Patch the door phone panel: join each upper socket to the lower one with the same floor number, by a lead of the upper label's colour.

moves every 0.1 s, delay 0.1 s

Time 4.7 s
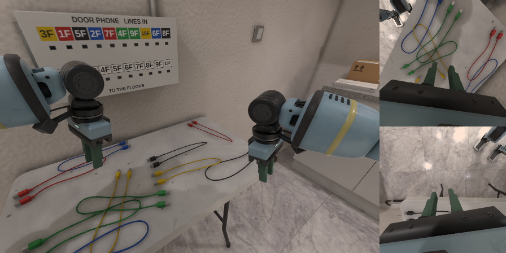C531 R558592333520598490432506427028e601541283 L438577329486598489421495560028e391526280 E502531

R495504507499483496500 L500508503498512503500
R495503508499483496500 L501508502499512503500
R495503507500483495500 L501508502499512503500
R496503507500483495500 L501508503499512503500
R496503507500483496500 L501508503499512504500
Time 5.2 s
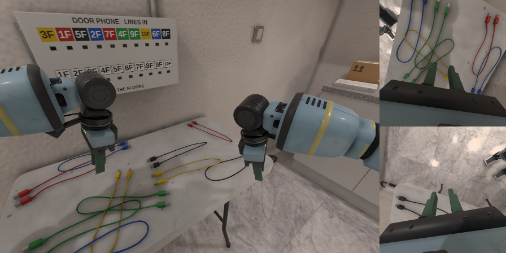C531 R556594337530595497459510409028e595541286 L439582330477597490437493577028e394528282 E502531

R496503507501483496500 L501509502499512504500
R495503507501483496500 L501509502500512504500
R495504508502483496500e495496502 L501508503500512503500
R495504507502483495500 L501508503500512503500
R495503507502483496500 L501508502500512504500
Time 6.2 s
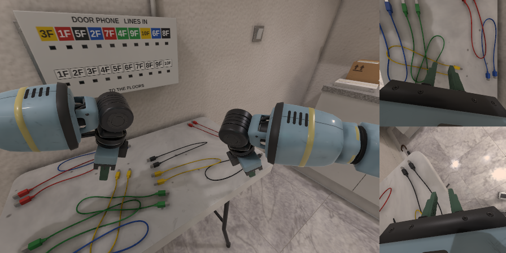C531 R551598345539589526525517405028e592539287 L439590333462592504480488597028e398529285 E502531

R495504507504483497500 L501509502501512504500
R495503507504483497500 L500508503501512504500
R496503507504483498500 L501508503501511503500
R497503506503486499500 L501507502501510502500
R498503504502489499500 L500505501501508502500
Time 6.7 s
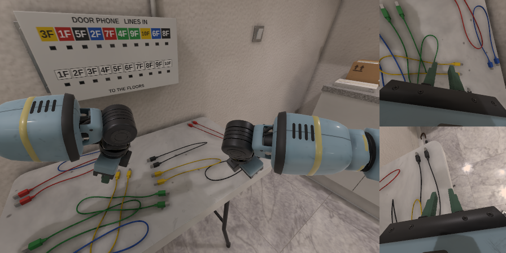C531 R548599349532584543555521419028e596540286 L440595334458590515503485599028e398531285 E502531

R499501503502494499500 L500503500501504501500
hold
R500500500
hold
hold
B501501506
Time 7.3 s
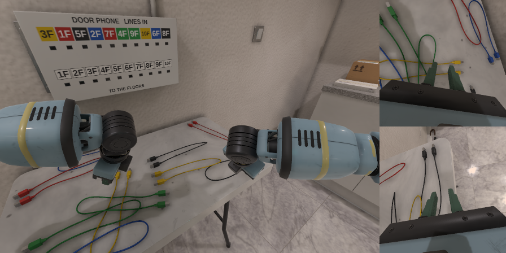C531 R548600350529583549563522426028e597540285 L440596334458589519511484598028e398531285 E502531

B504503517
B507505530
B510507541
B512509551
B514510560
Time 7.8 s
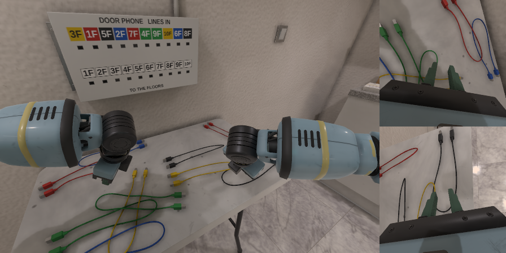C531 R547600350528583549563522426028e597540285 L440596334458589519511484598028e398531285 E502531

B515512566
B516513572
B517513576
B517513577
L500500500 B517514576
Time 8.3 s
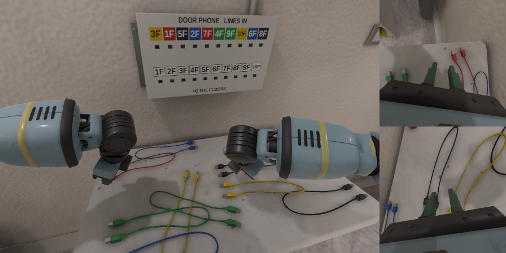C531 R547600350529583548563522426028e601540281 L440596334458589519511484598028e401531287 E502531

B516513573
B515512568
B514511561
B512509553
B510507544
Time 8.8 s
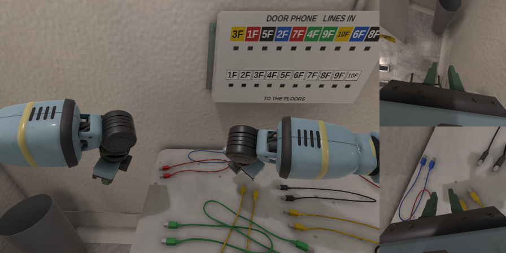C531 R548600350529583548563522425028e597540285 L440596334458589519511484598028e398531285 E502531

B507505532
B505504520
B502502509
R500500500
hold
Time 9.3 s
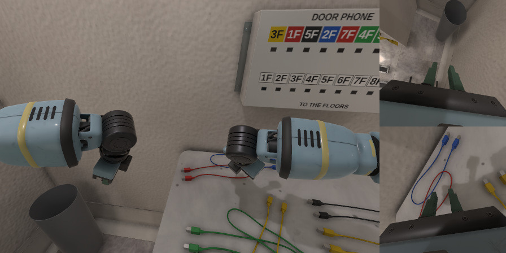C531 R548600350529583548563522425028e597540285 L440596334459589519511484598028e398531285 E502531

hold
hold
hold
hold
hold
R498501499501496499500 L500498501502502501500
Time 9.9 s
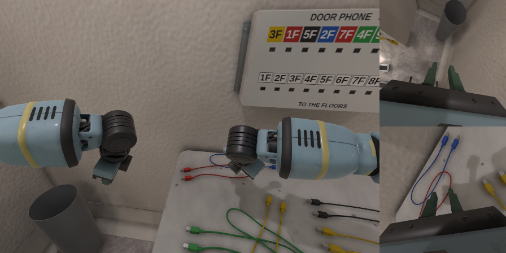C531 R547600350529583549563522426028e597540285 L440596334458589519511484598028e398531285 E502531

R496502499502492498500 L500497503504504503500
R495503497504488497500 L500496504505506504500
R494504497505485496500 L500495505505507505500
R493504497505484496500 L499494504506508505500
R493503497505484496500 L499494504506508504500
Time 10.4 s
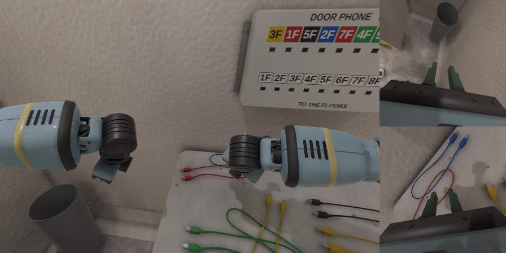C531 R545601349523579557576522439028e600541284 L440595336455585528520479596028e398530285 E502531

R493503497506483496500 L498495504506508503500
R493503498506483497500 L499495504506508503500
R493503498506483498500 L499495503506509503500
R494503498506484498500e512500493 L498495503506509503500
R494502498506484498500 L498495503505509503500
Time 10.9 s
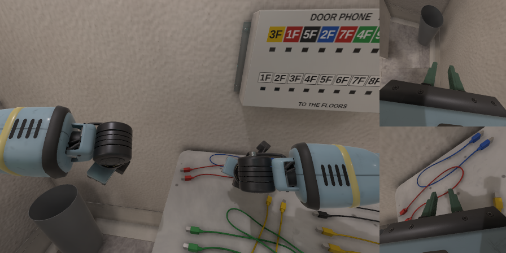C531 R541603347508570571592522468028e606542281 L439592338456578545536470588028e395529283 E502531

R494502498506483499500 L499496503505509502500
R494503498506483499500 L498496502505509502500
R494502499506483500500 L498496502504510502500
R494500500506483500500 L498496502504510502500
R494500499505483500500 L497496501504510502500
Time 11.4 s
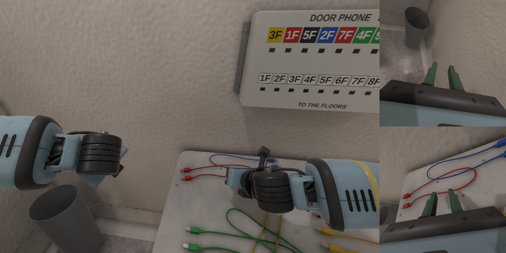C531 R538604346486562577598521501028e613544276 L439590340463571559553464577028e390528280 E502531

R495500499505483501500 L497496501504510502500
R495500500506483501500 L497496501503510502500
R495500500506483501500 L497496500503510502500e489497489
R494500500505483501500 L497496500502510501500
R495499500505483502500 L497497499502511501500
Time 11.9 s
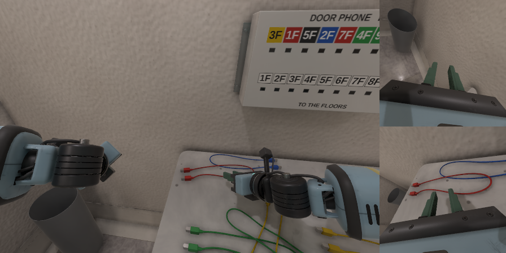C531 R535604346460553575592520534028e619546271 L437587340472566570567461563028e383528274 E502531

R495498501504483502500 L496497499501510502500
R495498501504483502500 L496497498501510502500
R494497502504482502500 L497497498501511502500
R494498501503482501500 L497498498501511503500e486508486
R494496502504483501500 L497497498501510503500
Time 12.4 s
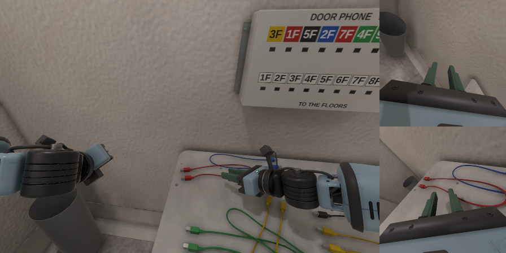C531 R532603346436546562575519564028e622546269 L435585339485563576580462547028e376529266 E502531

R494495503504483500500 L497497497501510502500e487509485
R494496503503482500500 L498497497501510503500
R493494503503482500500 L498498497501510503500
R493495504503483499500 L499497497502511503500
R493494505503483498500 L499497496502511503500
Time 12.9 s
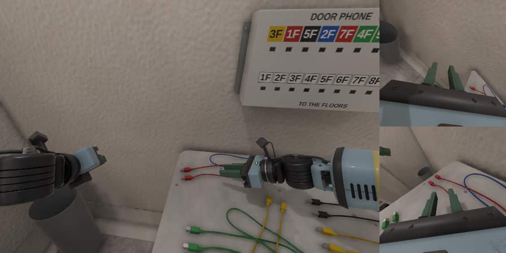C531 R529601348419542540549514586028e617543273 L434584338497561579589466530028e369532259 E502531

R493493505503482498500 L499497496502510503500
R493492505503482498500 L500497496502510503500e490511486
R492493506503483497500 L501497495503510503500
R491494506504483497500 L501497495503509503500
R490496506504483497500 L501496494503510503500
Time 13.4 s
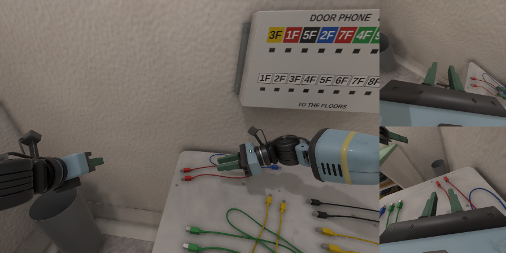C531 R525598351412545514519507598028e606542281 L434582335509558581595471510028e364537251 E502531

R489499506505483497500 L502496494503510503500
R486504504505484497500 L503497494503509503500
R484512502504487498500 L503497495503508503500
R484516500502491499500 L503497496503506502500
R489513500 L503498496502505502500
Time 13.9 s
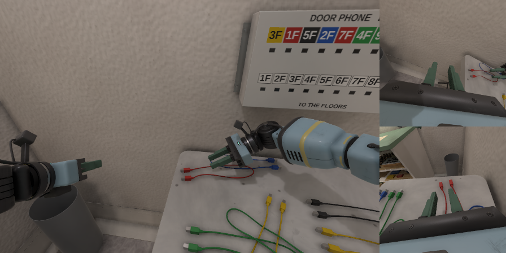C531 R518599353413549491489498599028e588548289 L435580332520554582597477492028e361539244 E502531

R495507500501499500500 L502499497502503501500
L501499498501502501500
hold
hold
hold
